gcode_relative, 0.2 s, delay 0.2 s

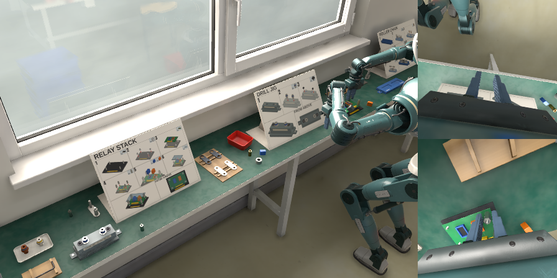R 473 -110 44, 1 0 -100, -16 -99 0, 21. L 302 321 131, 0 0 -100, 6 100 0, 28. Base. Camera -556 1715 1229, 63 -48 -61, -61 -79 0

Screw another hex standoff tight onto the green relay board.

T1 G91 G1 X-0.2 Y0.4 Z0.2 A0.0 B0.0 C23.0 S21.2
